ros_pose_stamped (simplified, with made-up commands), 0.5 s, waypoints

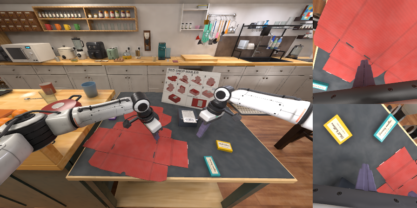R 535 -237 57, 0 16 -99, -51 85 14, 0. L 516 -1 59, 15 -23 -96, 81 59 -2, 0. Base. Head 0 34. Camera 158 0 518, 83 0 -57, 0 -100 0
right_pose: {position: {x: 0.5349, y: -0.2373, z: 0.0571}, orientation: {x: -0.262, y: 0.962, z: 0.077, w: 0.022}}
right_gripper: {position: 0.0000}
left_pose: {position: {x: 0.5162, y: -0.0011, z: 0.0592}, orientation: {x: 0.447, y: 0.884, z: -0.071, w: 0.120}}
left_gripper: {position: 0.0000}
base: {forward: 0.0000, left: 0.0000, turn_left: 0.000}
head: {pan: -0.001, tilt: 0.600}

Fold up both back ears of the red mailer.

right_pose: {position: {x: 0.5620, y: -0.1537, z: 0.0580}, orientation: {x: -0.017, y: 0.999, z: 0.029, w: 0.006}}
left_pose: {position: {x: 0.5942, y: 0.1608, z: 0.0608}, orientation: {x: 0.260, y: 0.960, z: -0.034, w: 0.101}}
base: {forward: 0.0000, left: 0.0001, turn_left: 0.000}
